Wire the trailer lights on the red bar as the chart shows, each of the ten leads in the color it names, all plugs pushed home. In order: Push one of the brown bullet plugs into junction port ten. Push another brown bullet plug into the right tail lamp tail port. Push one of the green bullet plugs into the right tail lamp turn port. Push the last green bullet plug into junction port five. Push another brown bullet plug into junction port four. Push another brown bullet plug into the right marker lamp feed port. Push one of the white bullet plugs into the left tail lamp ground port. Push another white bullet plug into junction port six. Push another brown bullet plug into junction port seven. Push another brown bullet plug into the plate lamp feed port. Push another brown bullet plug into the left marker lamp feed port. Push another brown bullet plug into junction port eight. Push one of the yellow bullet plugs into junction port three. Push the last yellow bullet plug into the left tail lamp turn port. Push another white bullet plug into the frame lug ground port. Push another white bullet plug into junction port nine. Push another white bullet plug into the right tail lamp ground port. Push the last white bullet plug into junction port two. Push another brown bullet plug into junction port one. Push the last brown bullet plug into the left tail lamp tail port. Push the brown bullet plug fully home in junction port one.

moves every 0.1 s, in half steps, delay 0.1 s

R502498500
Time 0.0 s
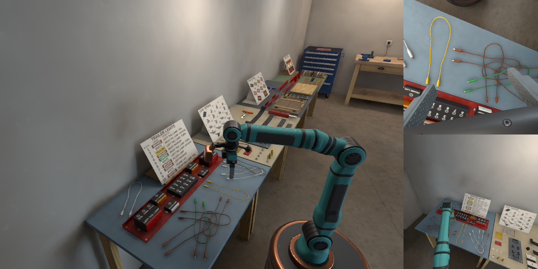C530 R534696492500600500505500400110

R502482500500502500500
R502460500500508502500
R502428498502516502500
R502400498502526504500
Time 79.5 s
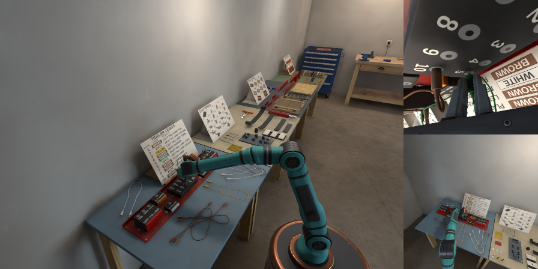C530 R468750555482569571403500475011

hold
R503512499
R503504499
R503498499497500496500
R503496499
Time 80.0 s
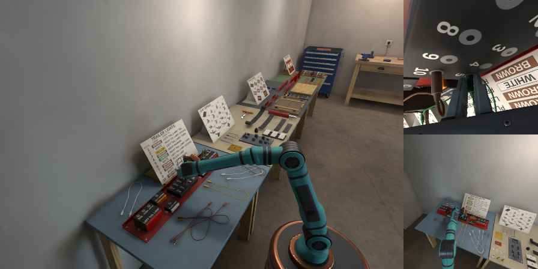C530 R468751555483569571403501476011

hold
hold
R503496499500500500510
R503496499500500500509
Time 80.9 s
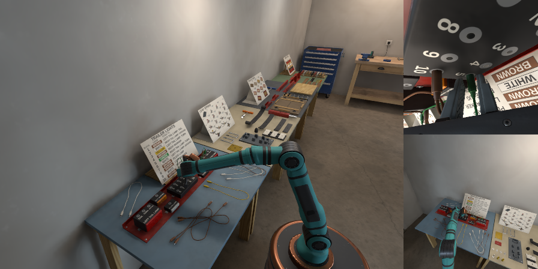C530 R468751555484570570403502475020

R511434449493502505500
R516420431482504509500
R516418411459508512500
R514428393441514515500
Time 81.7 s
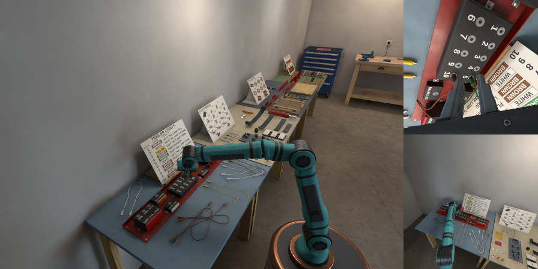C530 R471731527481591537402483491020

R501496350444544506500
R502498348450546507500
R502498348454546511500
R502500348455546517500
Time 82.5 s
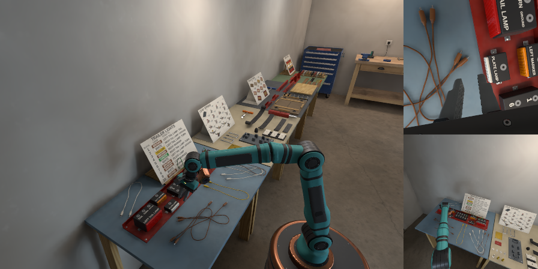C530 R471732475469594487418481553023

R500538400439520521500
R501540417447514518500
R502534434459508512500
R503530449471504507500
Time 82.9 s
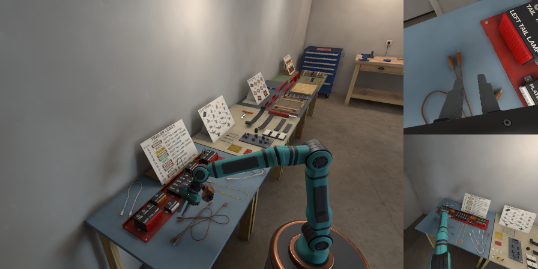C530 R471738456454579461428493569023

R502518470483502503500
hold
hold
hold
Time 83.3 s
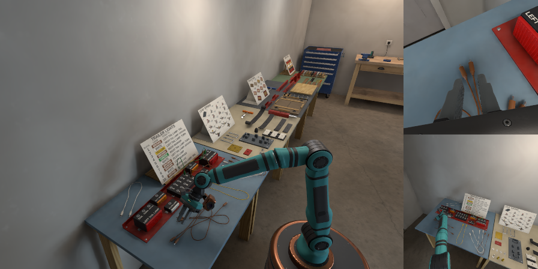C530 R471742449451572452430500571023

hold
hold
R502500501
hold
hold
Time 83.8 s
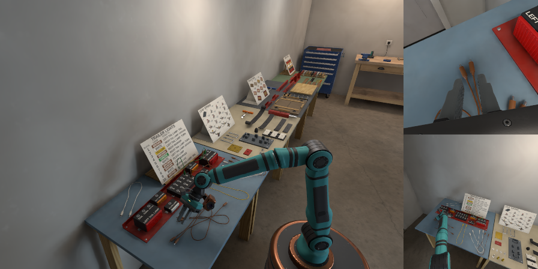C530 R471742449451572451430500571023

hold
R490514490500500500497
R478530478
R464554466500500500497
R458564460
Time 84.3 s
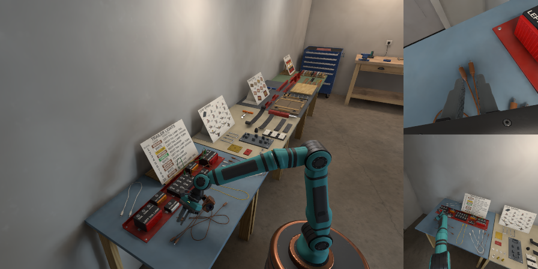C530 R469745448451572451430500571020

R460566461
R466560467
R478548478
R489536487
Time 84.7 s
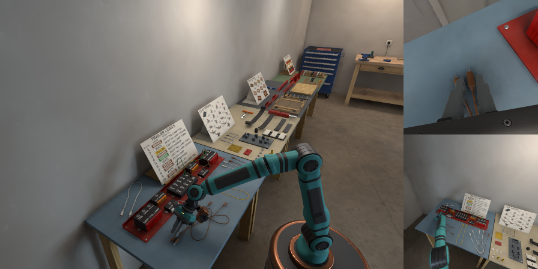C530 R462757441451572451430500571017

R495518493
R499506497
hold
R500500500500500500483
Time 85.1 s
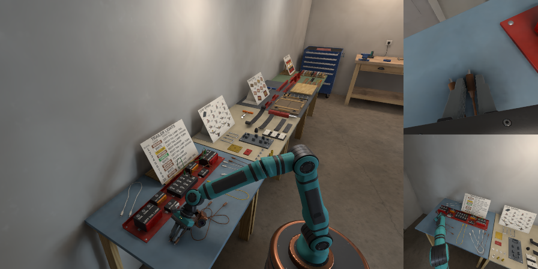C530 R460761439451572451430500571017

hold
hold
hold
hold
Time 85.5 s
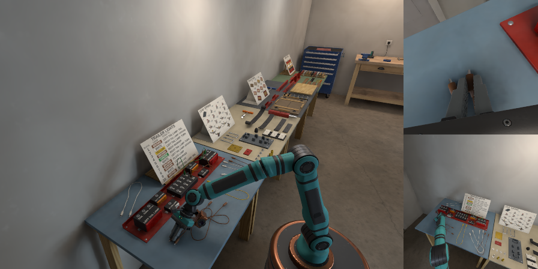C530 R460761439451572451430500571011

hold
R503478502
R508452507
R514418512506498506500
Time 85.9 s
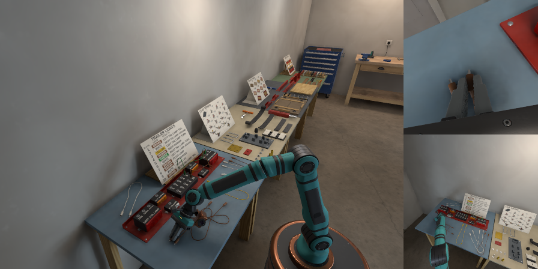C530 R460760439451572451430500571011

R521394519514496512500
R528374527521494519500
R534364534529492522500
R540360542534490526500
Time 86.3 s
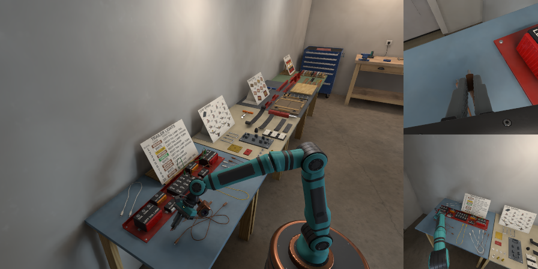C530 R464742443447572456428488569011

R543358545541490527500
R546362548545490528500
R548364550548490527500
R548366551551490527500
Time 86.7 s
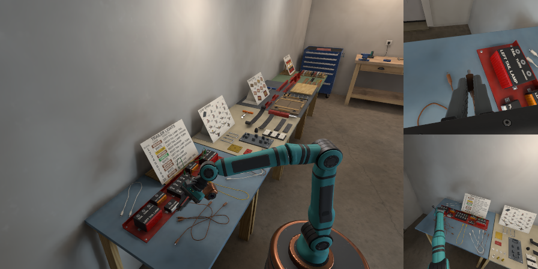C530 R471717451437572470428461557011

R550366552552490526500
R548366551555490524500
R546366550556490521500
R542364548559490519500
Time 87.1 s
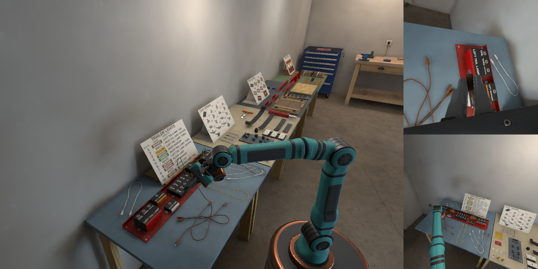C530 R480693460428568488433435535011

R538362544559492516500
R526358528560492514500
R515352513560494512500
R504350504559494510500
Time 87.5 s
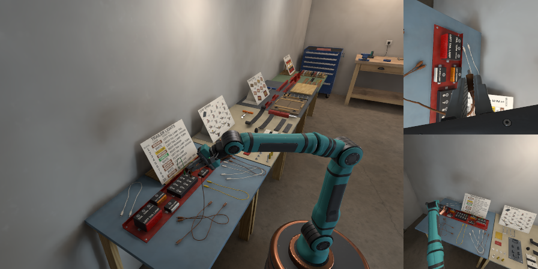C530 R486669467422562508438422505011

R500348502557496508500
R500346502555498506500
R500348500553498503500
R500352500547498502500
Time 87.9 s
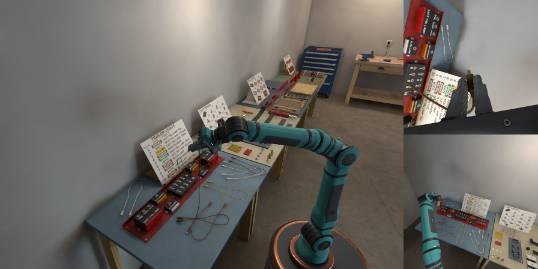C530 R486642467419553526441423475011

R500360500542500502500
R500376500535500501500
R500394500529500500500
R501416502521500500500
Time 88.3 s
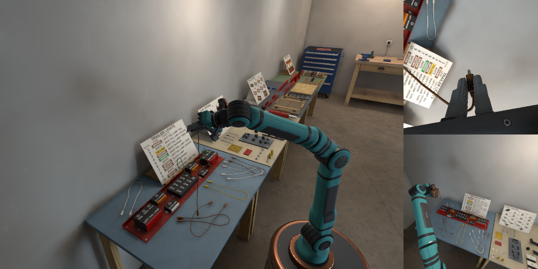C530 R486618467419545538441432456011

R500436500513500500500
R500462500
R500484500504500501500
hold
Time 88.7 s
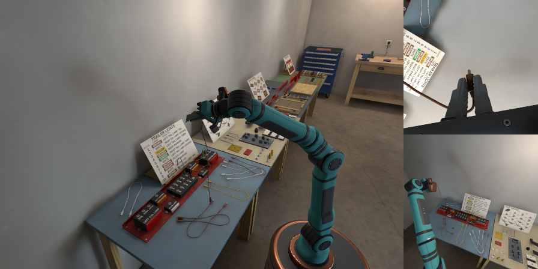C530 R485608467420543541441436451011

hold
hold
hold
hold
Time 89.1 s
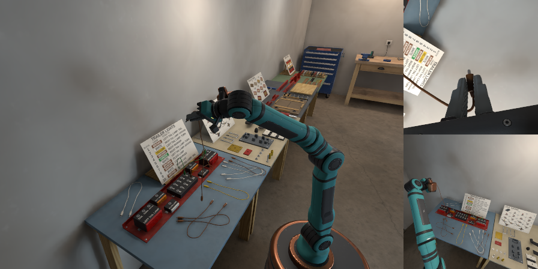C530 R485608467419542542441436451011

hold
hold
hold
hold
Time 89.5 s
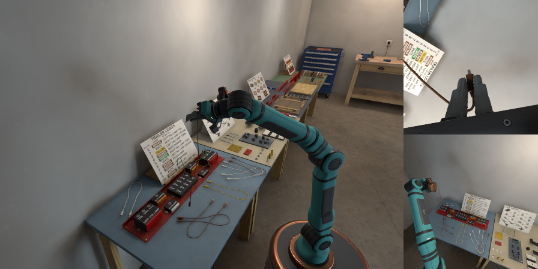C530 R485608467419542542441436451011

hold
hold
hold
hold
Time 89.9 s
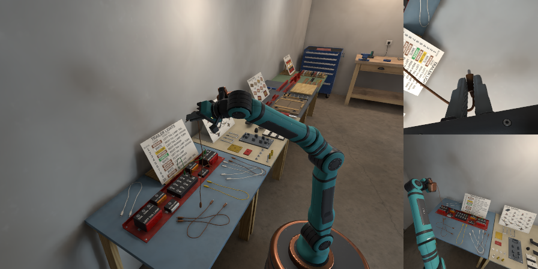C530 R485608467419542542441436451011

hold
hold
hold
hold
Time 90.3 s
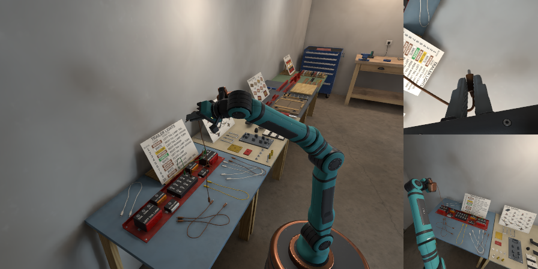C530 R485608467419542542441436451011

hold
hold
hold
hold
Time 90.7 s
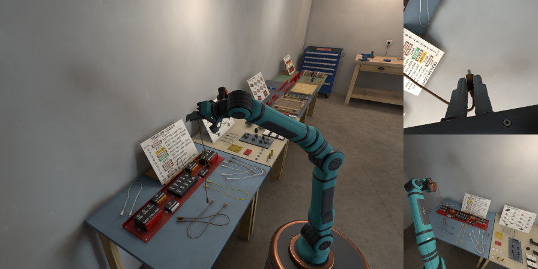C530 R485608467419542542441436451011

hold
hold
hold
hold
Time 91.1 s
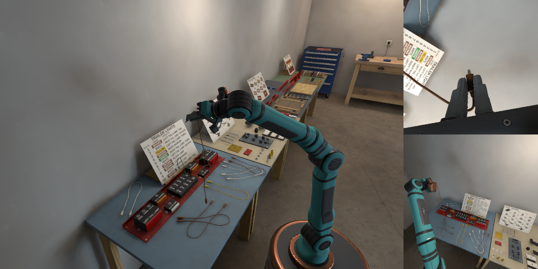C530 R485608467419542542441436451011

hold
hold
hold
hold
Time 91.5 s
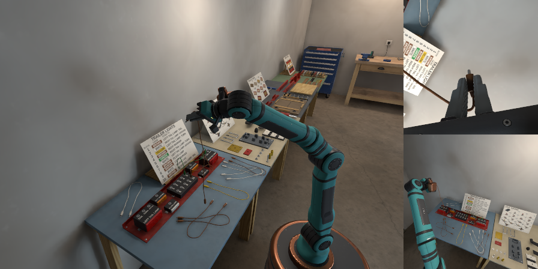C530 R485608467419542542441436451011

hold
hold
hold
hold
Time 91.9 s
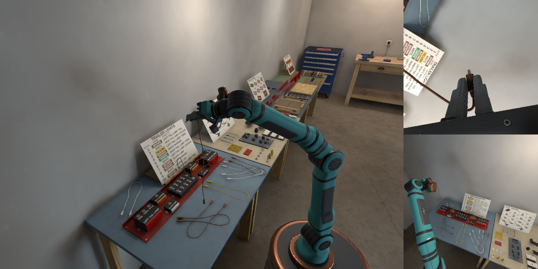C530 R485608467419542542441436451011

hold
hold
hold
hold
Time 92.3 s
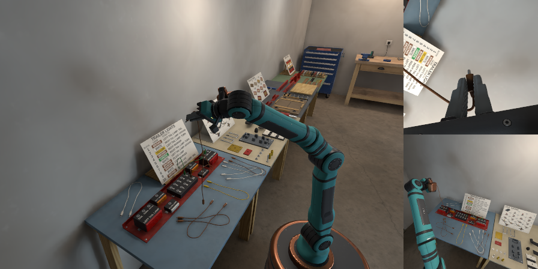C530 R485608467419542542441436451011

hold
hold
hold
hold
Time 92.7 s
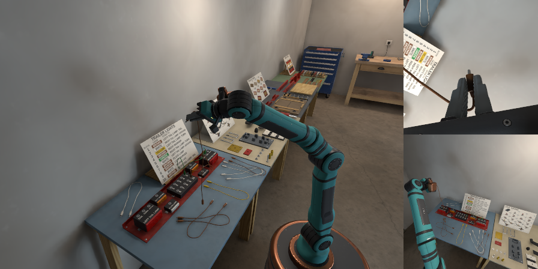C530 R485608467419542542441436451011

hold
hold
hold
hold
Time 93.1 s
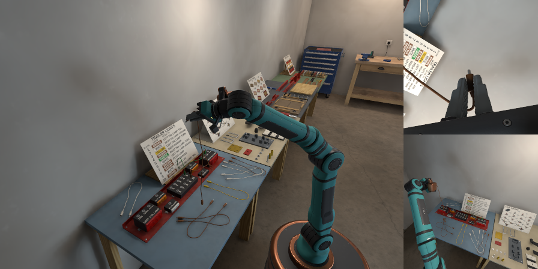C530 R485608467419542542441436451011

hold
hold
hold
hold
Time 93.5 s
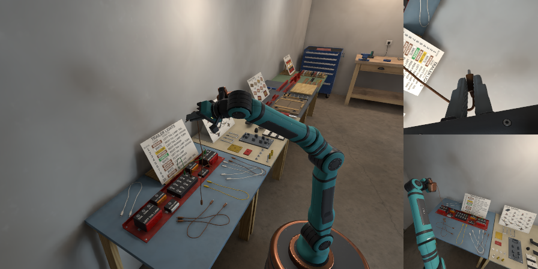C530 R485608467419542542441436451011

hold
hold
hold
hold
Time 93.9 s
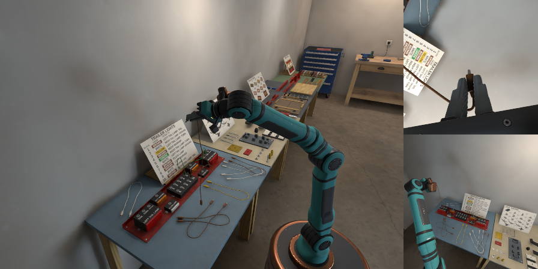C530 R485608467419542542441436451011

hold
hold
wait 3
R544498533
R588498568
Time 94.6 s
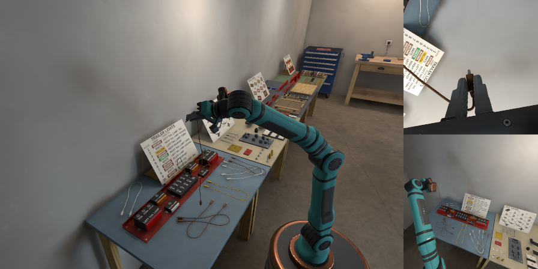C530 R485608467419542542441436451011

R637498604
R657502618
R658512624
R661516626
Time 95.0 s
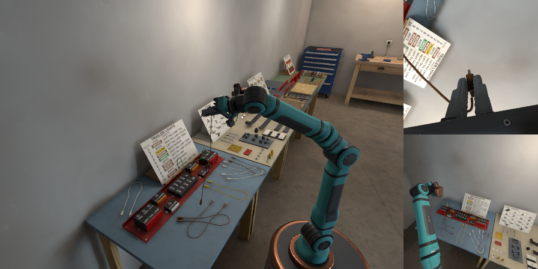C530 R505608482419541541442436450011

R662518626499502498500
R661520622
R646522610
R631522598
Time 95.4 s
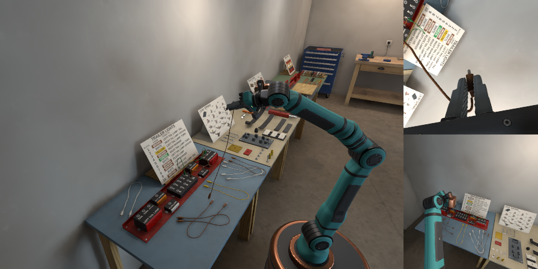C530 R533612505419542541442435451011

R617522588
R603522578
R594520571
R587520567
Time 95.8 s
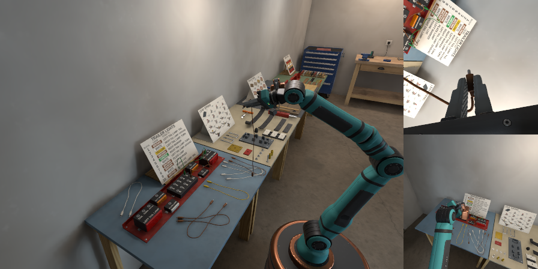C530 R554616521419542541442435451011

R584518564
R579516562
R574512559
R561516555
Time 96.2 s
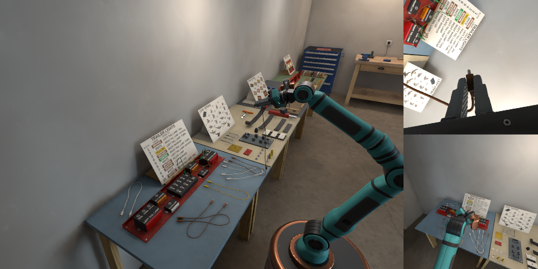C530 R569620532419542541442435451011

R516532539
R464554523503500497500
R415576513504498492500
R395586508507496489500
